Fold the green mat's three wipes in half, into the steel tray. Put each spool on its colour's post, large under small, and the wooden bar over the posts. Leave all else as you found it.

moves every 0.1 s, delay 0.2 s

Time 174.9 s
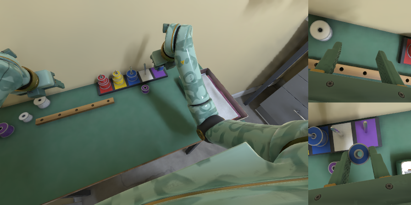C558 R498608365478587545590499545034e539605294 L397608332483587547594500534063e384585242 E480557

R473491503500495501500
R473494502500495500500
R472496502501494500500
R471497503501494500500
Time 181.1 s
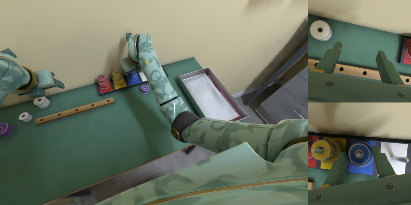C558 R467619368469586539578500562045e520600290 L397608332483587547594500534063e384585242 E480557

R505488494
R505486494
R506484493
R506484492
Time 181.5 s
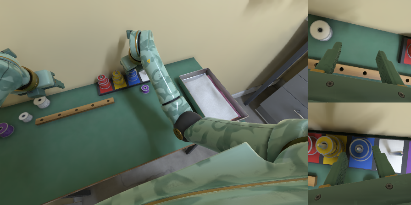C558 R469615366469586540578500562045e521601290 L397608332483587547594500534063e384585242 E480557

R507484491
R508489490500501500500e510502504
R509494489
R511500488499501500500
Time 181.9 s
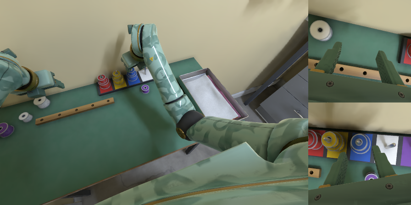C558 R472609362469586540579500562045e525601292 L397608332483587547594500534063e384585242 E480557

R512504486499502500500
R512506485
R512506485500502500500
R512506485500502500500
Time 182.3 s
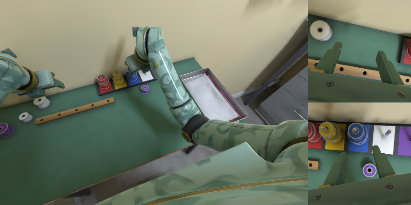C558 R476609357470586540580500560045e528604290 L397608332483587547594500534063e384585242 E480557

R512507486500502499500e513508491
R511509487499502499500
R510512489
R509514490500501500500
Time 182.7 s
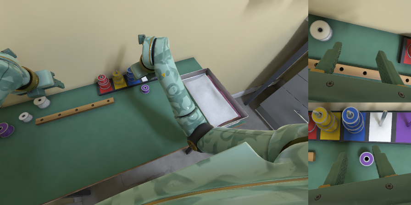C557 R481612351471587541581500558045e533608285 L397608332483587547594500534063e384585242 E480557

R508515491500501500500
R506516493500501500500
R505517495500501500500e503506485
R503517498e502505488
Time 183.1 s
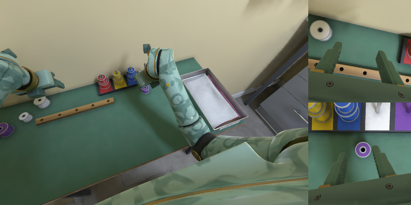C557 R485618347472587541582500557045e535612278 L397608332483587547594500534063e384585242 E480557

R500517502e499503491
R497516504
R496514505
R496511505
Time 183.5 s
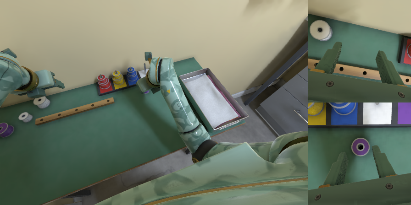C558 R485626348472587541583500556045e535613272 L397608332483587547594500534063e384585242 E480557

R497510505
R498508504
R498506502
R499503501
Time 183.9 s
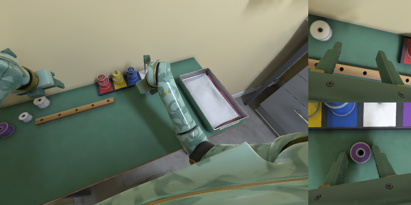C558 R484631350472587541583500556045e533613271 L397608332483587547594500534063e384585242 E480557

hold
R500500500
R500500500500500500460
R500499500500500500460
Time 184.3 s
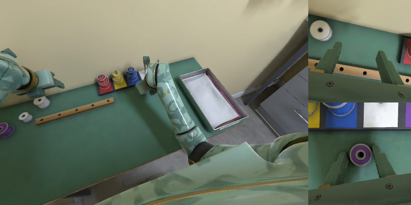C558 R483632350472587541583500556045e533613271 L397608332483587547594500534063e384585242 E480557

R500499499500500500463
hold
hold
hold
hold
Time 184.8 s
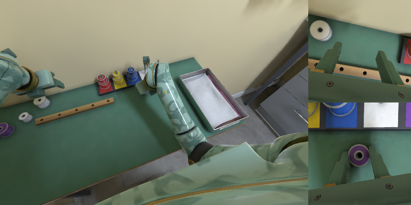C558 R483632350472587541583500556034e533613271 L397608332483587547594500534063e384585242 E480557

hold
R501495501
R501491501
R502485502e504498510
R502480502e505497513
R503475503e504496516
R504474505e504495518
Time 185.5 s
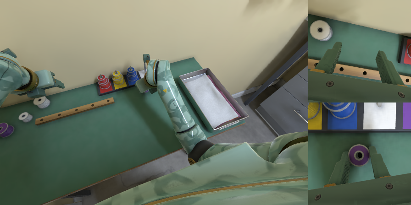C558 R484628351472587541583500556034e534612274 L397608332483587547594500534063e384585242 E480557

R507473508e506494521
R510475510500501500500e507493522
R514477513e509493521
R516479515500502500500e510492521
